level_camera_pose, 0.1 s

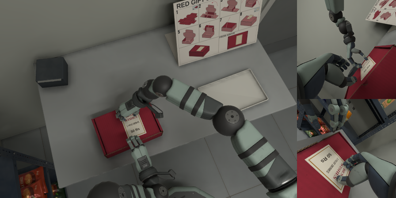R -62 945 283, -1 100 0, -94 -1 -35, 34, tips 12 17 104, 17 63 105, 3 64 105, -11 64 102. L -33 908 167, -37 69 61, 24 71 -66, 34, tips 13 -16 104, 18 -63 105, 3 -62 105, -11 -63 102. Base. Camera 1038, 2 93 36, 100 -2 0
R485736321499600500406499465034t500500500i500500500m500500500r500500500 L492727292463569561524571434034t500500500i500500500m500500500r500500500 B500500500

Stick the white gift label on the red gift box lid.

R486734318499600500406499465036t501498500 L483721285462569561524571434035t500501500i500499500m500499500r500499500
